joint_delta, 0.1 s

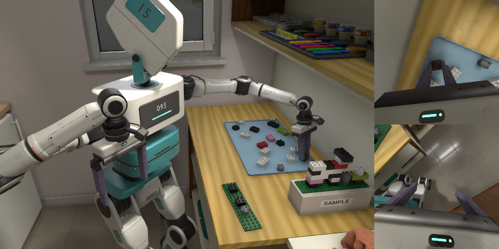R joints 106 73 -69 132 -61 112 -114, 278 -290 262, 0 0 -100, 0 -100 0, 128. L joints 72 66 -78 61 -91 73 -21, 524 556 27, 17 -4 -99, -25 -97 0, 30. Torso joints 337. Base. Camera 822 -655 775, -58 68 -45, 77 64 -2

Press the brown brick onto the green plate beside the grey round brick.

R500500500499499500500500 L530512509553488541534489 B500500500
